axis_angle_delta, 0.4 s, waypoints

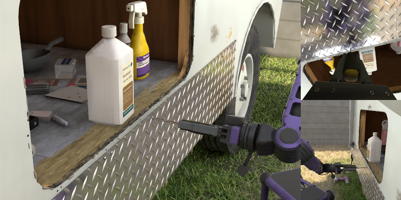R 359 350 -21, 71 70 0, -66 67 34, 28. Camera -585 794 461, 87 -32 -37, -35 -94 0

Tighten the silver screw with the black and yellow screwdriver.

position: 0.3 0.4 0.0; rotation: 0.71 0.71 0.01 48.3; gripper: 0.0
